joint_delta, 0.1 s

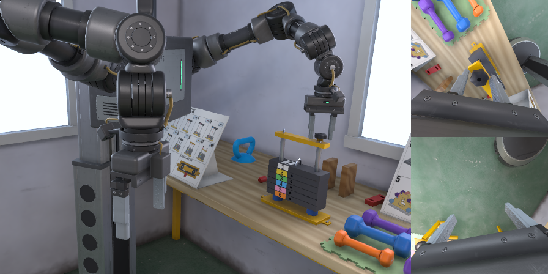R joints -13 109 8 117 -76 14 122, 353 -550 1015, 0 0 -100, 0 100 0, 110. L joints 116 8 -122 81 -66 30 -92, 590 118 1035, 0 0 -100, -96 -27 0, 47. Torso joints 744. Base. Camera 657 -1067 1308, -34 91 -25, 93 36 3

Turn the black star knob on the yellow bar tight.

R501499499500500500500500 L484506533491464482755500 B500500500
